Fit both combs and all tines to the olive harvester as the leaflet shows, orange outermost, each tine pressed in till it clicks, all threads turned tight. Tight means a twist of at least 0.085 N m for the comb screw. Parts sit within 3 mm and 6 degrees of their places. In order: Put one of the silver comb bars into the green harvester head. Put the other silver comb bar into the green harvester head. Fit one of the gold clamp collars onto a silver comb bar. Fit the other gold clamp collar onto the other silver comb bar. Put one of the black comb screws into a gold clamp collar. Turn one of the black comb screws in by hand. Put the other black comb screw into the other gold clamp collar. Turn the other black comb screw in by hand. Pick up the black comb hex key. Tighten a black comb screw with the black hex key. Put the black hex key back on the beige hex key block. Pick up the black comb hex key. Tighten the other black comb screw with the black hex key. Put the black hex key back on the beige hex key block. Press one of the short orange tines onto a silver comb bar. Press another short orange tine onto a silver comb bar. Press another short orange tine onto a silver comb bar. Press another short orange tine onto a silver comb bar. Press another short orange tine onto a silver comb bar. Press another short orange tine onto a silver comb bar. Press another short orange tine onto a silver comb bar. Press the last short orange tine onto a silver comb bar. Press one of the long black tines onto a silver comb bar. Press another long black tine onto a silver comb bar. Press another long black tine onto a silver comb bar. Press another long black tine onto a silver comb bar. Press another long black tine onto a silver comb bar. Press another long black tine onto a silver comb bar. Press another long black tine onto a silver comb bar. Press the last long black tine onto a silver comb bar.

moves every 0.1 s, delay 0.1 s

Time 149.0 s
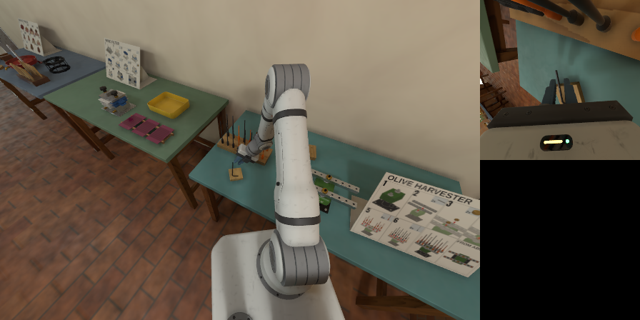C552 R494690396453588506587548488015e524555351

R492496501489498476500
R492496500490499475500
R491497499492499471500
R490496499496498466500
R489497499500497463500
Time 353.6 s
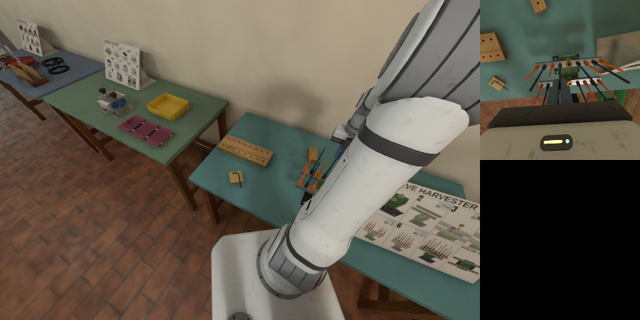C552 R592630355500600501587500450003e549517293

hold
hold
R499503500
R499498500
R499497500
hold
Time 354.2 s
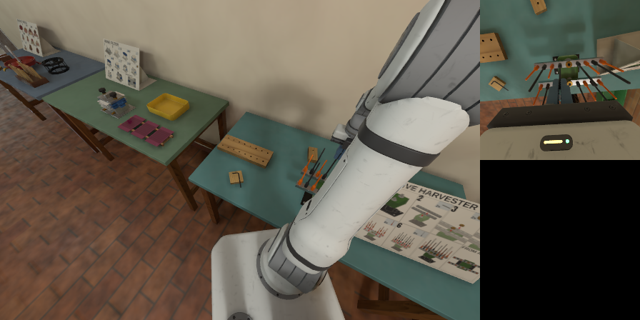C552 R592630354500600501587500450003e548517292

hold
R499497500500500500527
hold
hold
hold
hold
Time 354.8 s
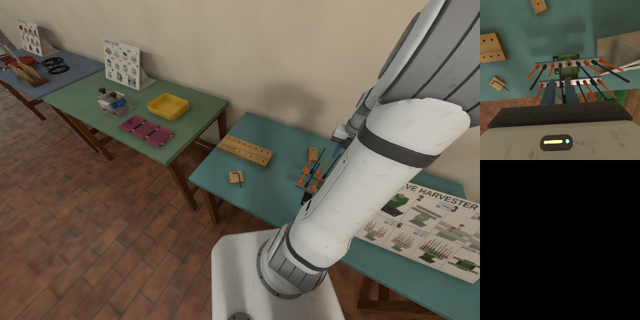C552 R592629355500600501587500450026e548517292

hold
R500500500
hold
R500491500
R500476500
R498460495
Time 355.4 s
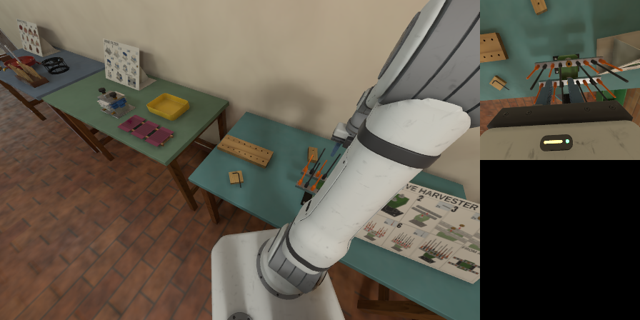C552 R592625354500600501587500450030e547516290

R492448485
R488449479
R488460478
R492477484499500501500
R496491493
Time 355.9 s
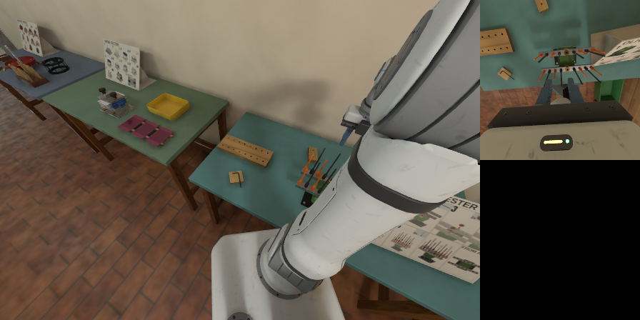C552 R587604346500600501587500450030e537513275

hold
R500500500
hold
hold
hold
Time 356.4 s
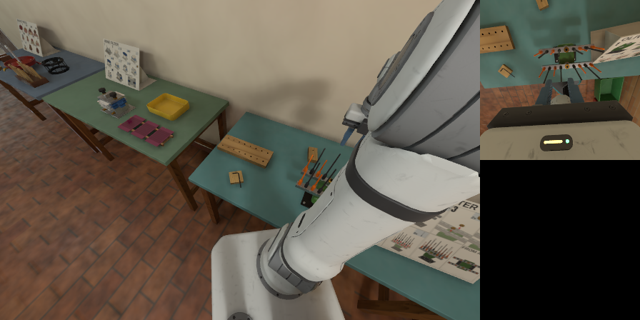C552 R587604346500600500587501450030e536513275

hold
hold
hold
hold
hold
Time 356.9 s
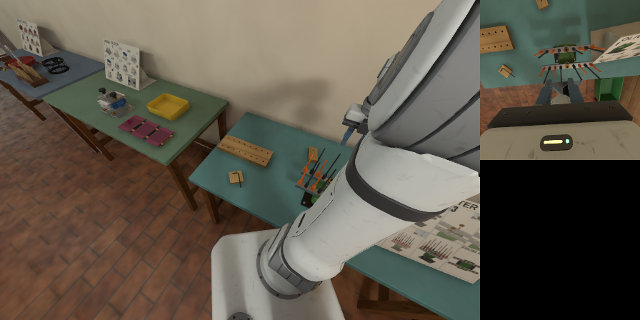C552 R587604346500600500587501450030e536513275

hold
hold
hold
hold
hold
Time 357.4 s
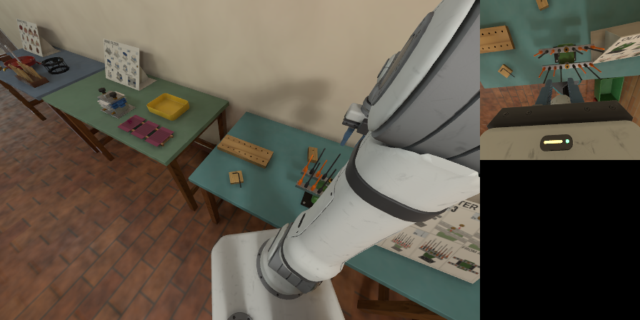C552 R587604346500600500587501450030e536513275

done
